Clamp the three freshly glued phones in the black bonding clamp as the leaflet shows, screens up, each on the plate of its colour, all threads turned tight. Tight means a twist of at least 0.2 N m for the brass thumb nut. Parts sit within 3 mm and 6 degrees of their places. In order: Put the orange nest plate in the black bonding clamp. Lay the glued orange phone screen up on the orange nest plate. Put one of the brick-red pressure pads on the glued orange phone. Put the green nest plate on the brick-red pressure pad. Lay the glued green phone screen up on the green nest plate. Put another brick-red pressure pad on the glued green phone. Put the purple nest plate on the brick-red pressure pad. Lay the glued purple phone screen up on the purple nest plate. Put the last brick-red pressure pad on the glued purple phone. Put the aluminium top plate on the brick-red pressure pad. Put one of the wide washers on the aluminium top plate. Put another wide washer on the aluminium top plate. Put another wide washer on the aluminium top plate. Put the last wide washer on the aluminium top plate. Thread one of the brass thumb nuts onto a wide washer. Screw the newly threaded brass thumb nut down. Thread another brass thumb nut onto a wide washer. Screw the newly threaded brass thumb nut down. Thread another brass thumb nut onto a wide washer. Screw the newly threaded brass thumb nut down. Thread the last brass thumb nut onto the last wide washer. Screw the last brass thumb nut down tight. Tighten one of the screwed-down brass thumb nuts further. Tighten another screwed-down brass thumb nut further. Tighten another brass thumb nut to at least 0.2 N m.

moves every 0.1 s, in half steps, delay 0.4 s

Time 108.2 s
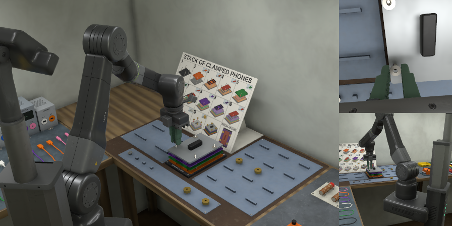C528 R492739641500600500565500424017e448619589

R499508499
R499508499
R499508499
R499508499
R499510499
hold
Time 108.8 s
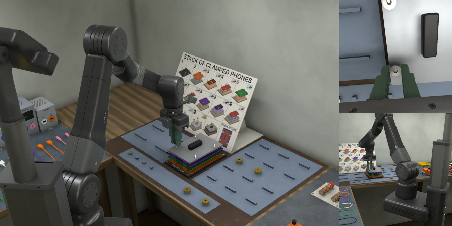C528 R492741641500600500565500424017e448619590

R499502499
hold
hold
R499498499500500500510
R499498499500500500507
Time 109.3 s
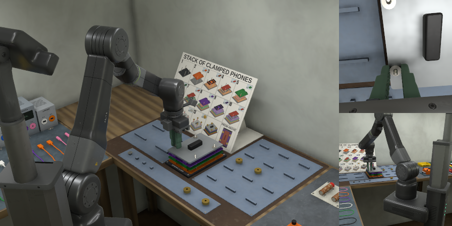C528 R492743641500600500565500424017e449620591

hold
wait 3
R497490497
R496474499
R484464501
R467464507501500499503
